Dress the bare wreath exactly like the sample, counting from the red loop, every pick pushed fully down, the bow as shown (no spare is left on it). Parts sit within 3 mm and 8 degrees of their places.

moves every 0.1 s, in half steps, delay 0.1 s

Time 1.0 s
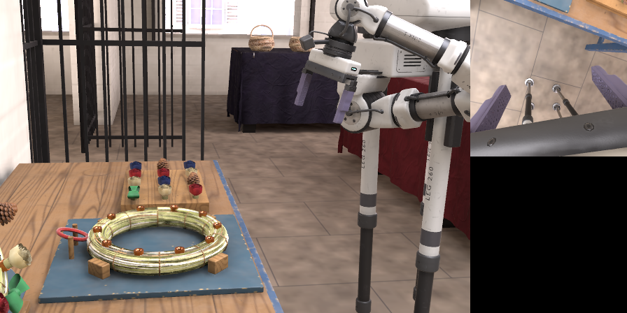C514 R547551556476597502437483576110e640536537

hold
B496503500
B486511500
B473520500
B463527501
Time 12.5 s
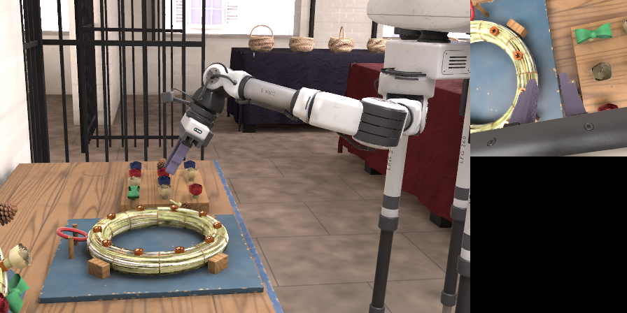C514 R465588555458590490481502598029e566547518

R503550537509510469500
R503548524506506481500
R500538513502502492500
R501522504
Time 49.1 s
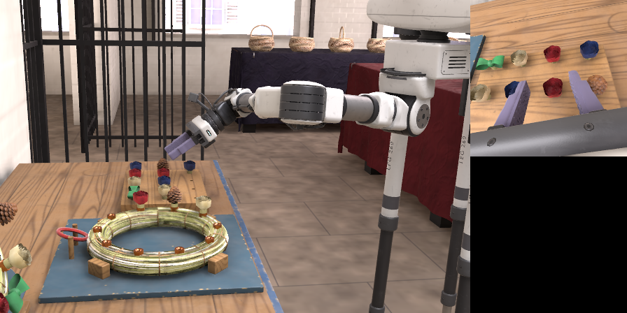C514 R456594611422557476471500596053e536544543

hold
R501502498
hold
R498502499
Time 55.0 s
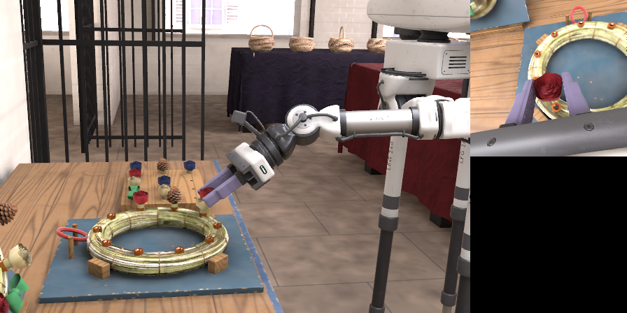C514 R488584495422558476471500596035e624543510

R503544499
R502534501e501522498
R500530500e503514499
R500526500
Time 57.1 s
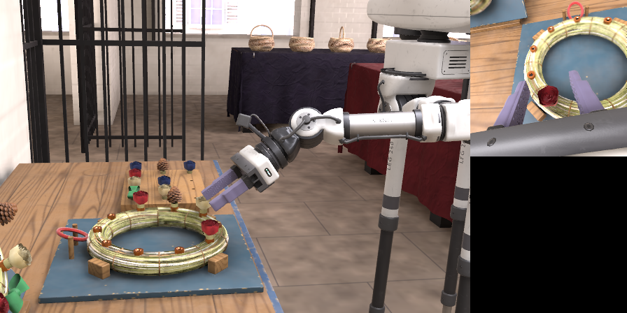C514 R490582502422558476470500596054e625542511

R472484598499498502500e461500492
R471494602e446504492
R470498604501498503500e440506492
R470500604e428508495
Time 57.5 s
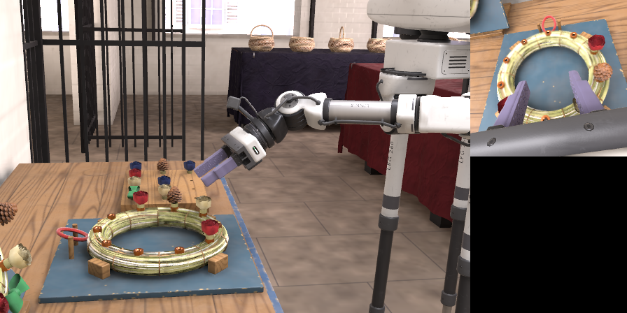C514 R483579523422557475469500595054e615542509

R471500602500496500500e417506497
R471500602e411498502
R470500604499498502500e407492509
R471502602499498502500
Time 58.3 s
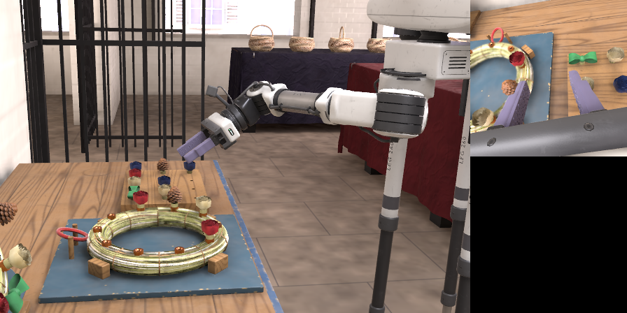C514 R470581567422556471465500594054e573542515

R458556560e418528535
R463562532e444534527
R476552511
R488532498
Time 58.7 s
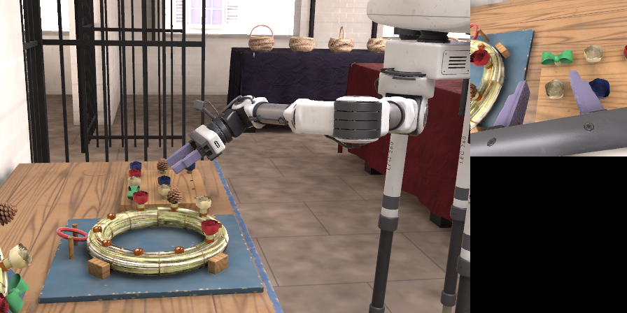C514 R462592575422555470464500593054e561547520

hold
hold
hold
R496512499
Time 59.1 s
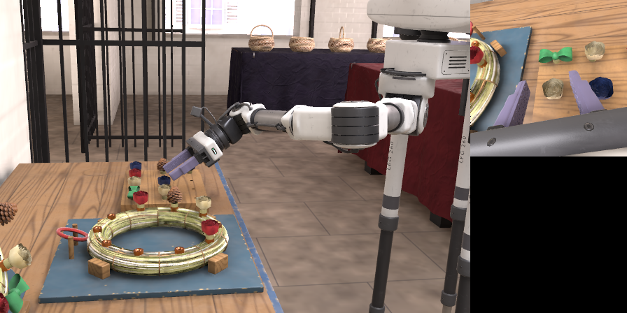C514 R462594575422555470464500593054e560550521

R490526497
R485540495
R481548494
R483544495e489522503
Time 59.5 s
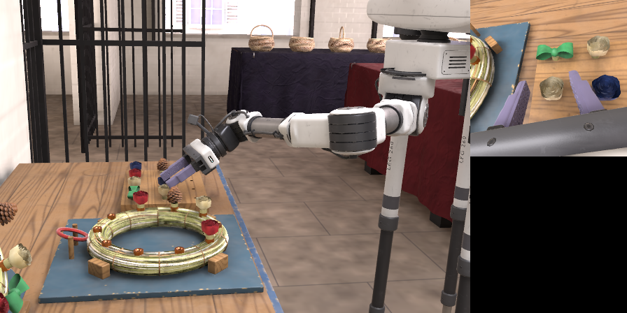C514 R459601574422555470464500593054e559553521

R489532495e491512503
R494516498
hold
hold
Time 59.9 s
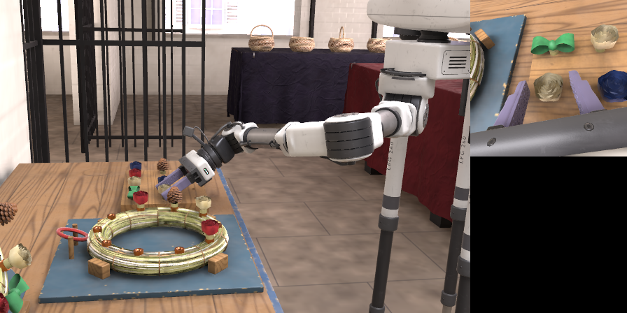C514 R457607573422555470464500593054e558556522

R502500501500498500478
hold
R500500500500500500500
hold
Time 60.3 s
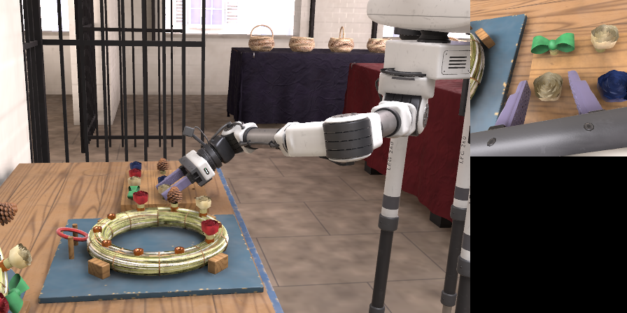C514 R457607573422555470464500593037e558556522

hold
R500500500500500500495
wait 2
R500482500500500500508
R500462500
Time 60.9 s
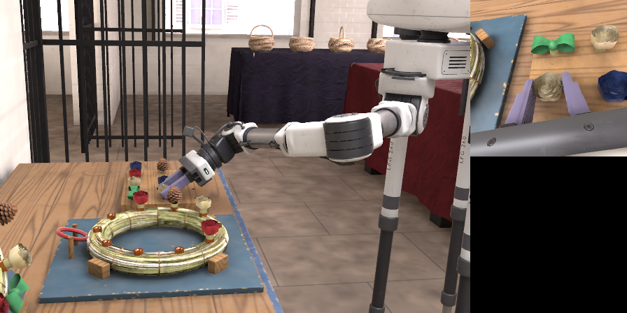C514 R457605573422555470464500593035e558556522

R501436498
R498414493e512450495
R494406477e521444492
R492410458e533448487
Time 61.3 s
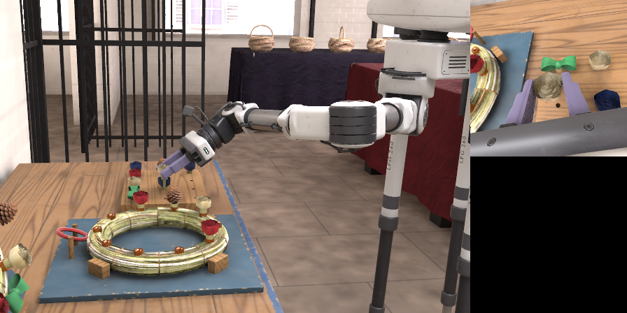C514 R457591572422555470464500593035e559549521

R487428435e543462482
R482446417e546476481
R481464404e548486479
R481478400
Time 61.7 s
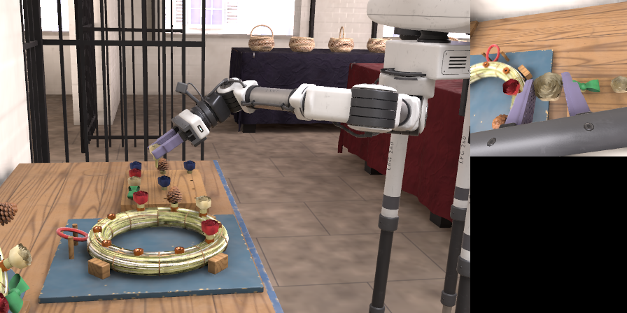C514 R454577557422555470464500593035e567541518

R479490397
R479498397
R480500395
R479500397e524504491
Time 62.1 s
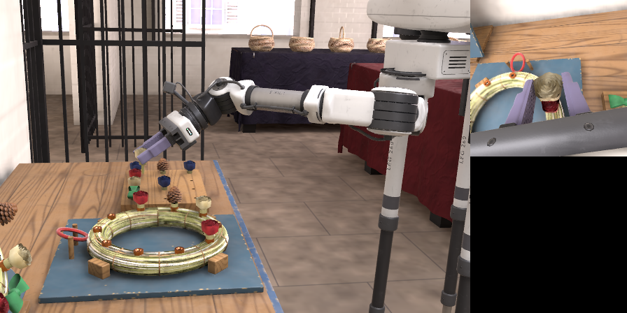C514 R450575535422556470464500593035e576541514

R479500397e516500495
R480500395
R480500395
R479500399
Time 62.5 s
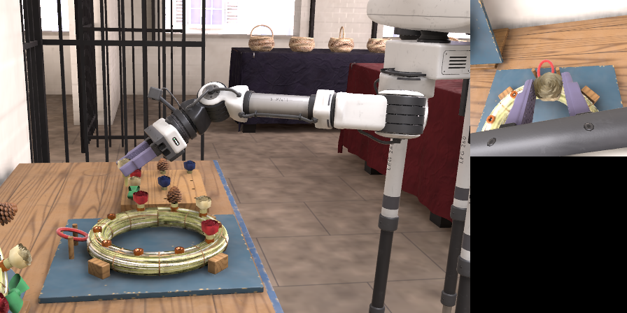C514 R445575510422556470464500593035e579543513

R480506402
R482510409
R488512429
R491512455
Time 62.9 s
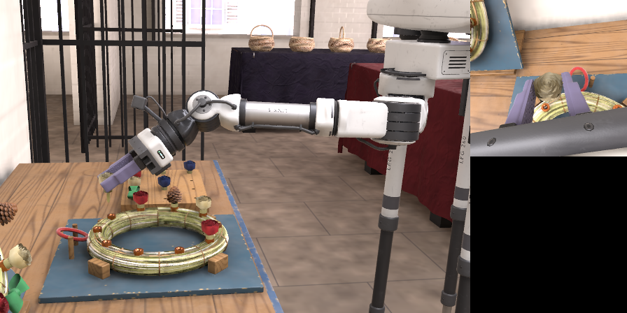C514 R441577491422556470464500593035e577546513

R496508480
hold
hold
R500500500
R500504500500500500505
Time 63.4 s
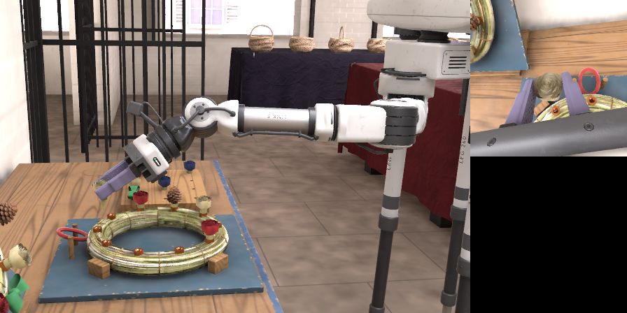C514 R441578488422555470464500593035e576547513

R503514499
R505528497
R508548496
R508562496e506526495
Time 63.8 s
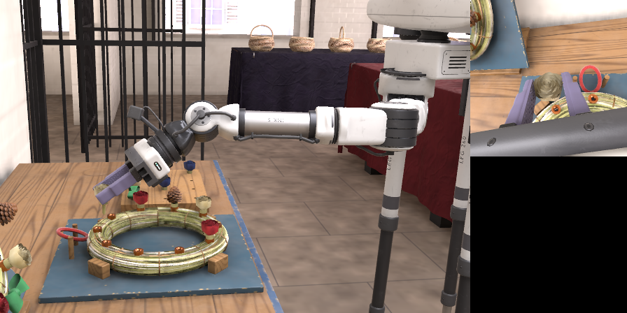C514 R441582488422555470464500593035e577551513

R505556497
R503542499
R500532500
R500530500
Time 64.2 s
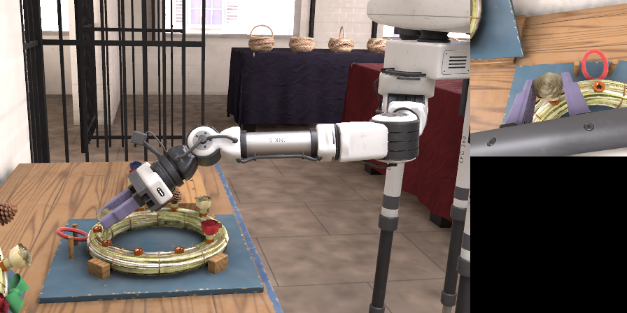C514 R442592487422555470464500593035e578554512

R500528500
R500524500
R500514500
hold
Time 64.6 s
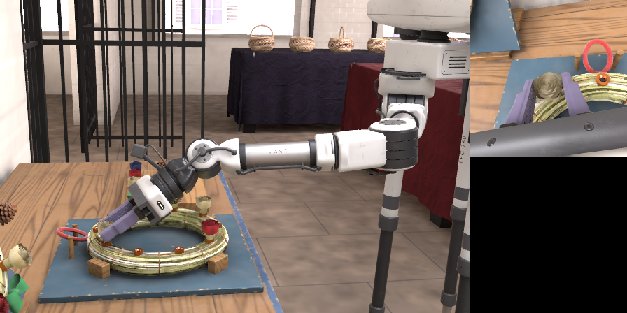C514 R442598487422555470464500593035e577558512

hold
R500504500500500500519
hold
hold
hold
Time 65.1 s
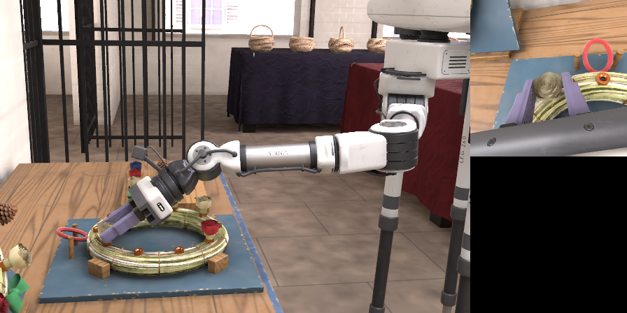C514 R442598487422555470464500593035e578558512

hold
hold
R502490501
R504476501
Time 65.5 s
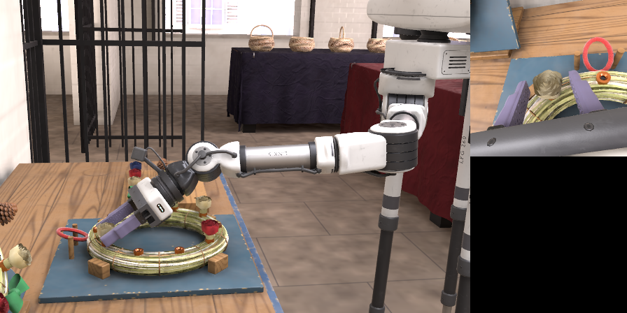C514 R442599487422555470464500593054e578558512

R505450504
R508426507
R512422529500502500503e513448498
R512436562
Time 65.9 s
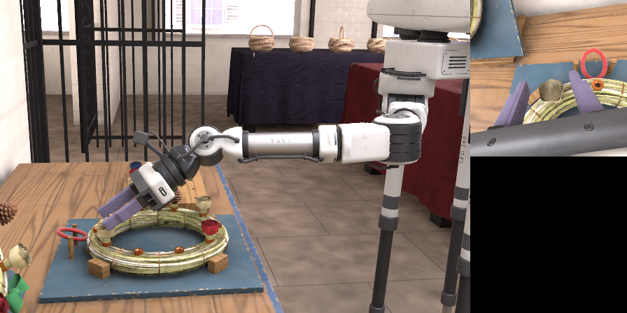C514 R444587489422555470464500593054e580550512

R510460589501504498507
R509482601501506498500
R507494605501508498505
R507500607501508498500
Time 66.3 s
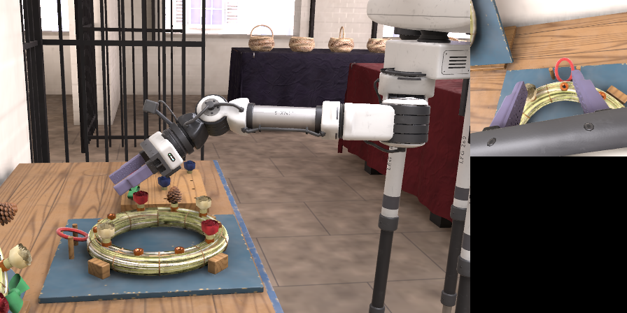C514 R446579505421555472467500594061e581546512

R506500609501508498506e488490505
R507502607500508500500e486488506
R507502607500510500500
R506502609501510498500
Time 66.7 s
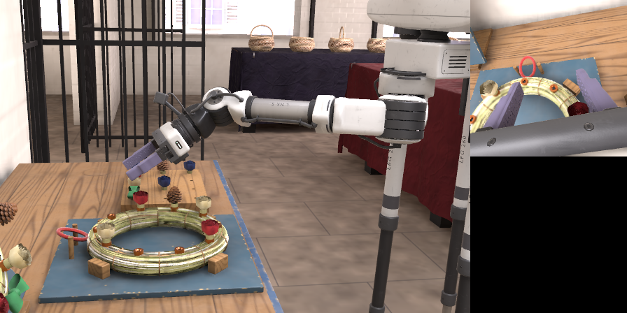C514 R447579528420556477472500596072e579544513

R507500607501510498500
R507502607501508498500
R503510606501508498500e459500517
R499522604501508498500e449502524
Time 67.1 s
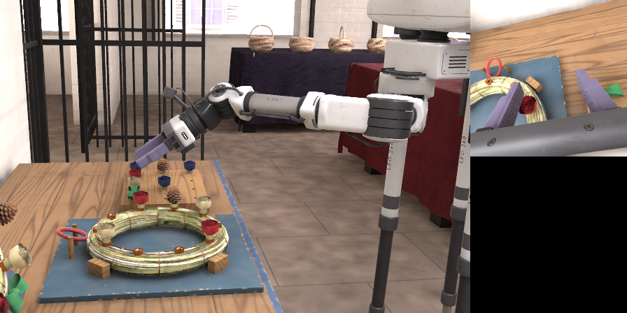C514 R449580554419557483480500598072e570545516

R491538589501506498500e452516521
R480558565500506500500e451532523
R476564537
R479552514
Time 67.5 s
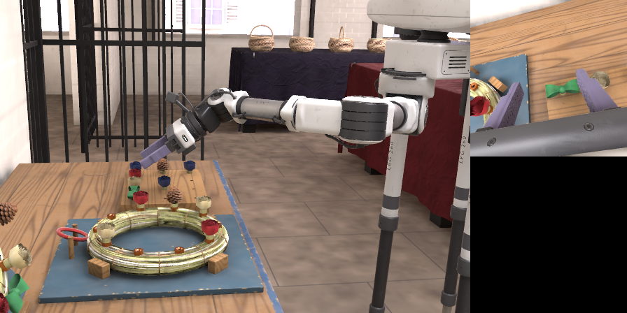C514 R446587570419557486484500599072e562548520

R489532503
R496514499
hold
hold
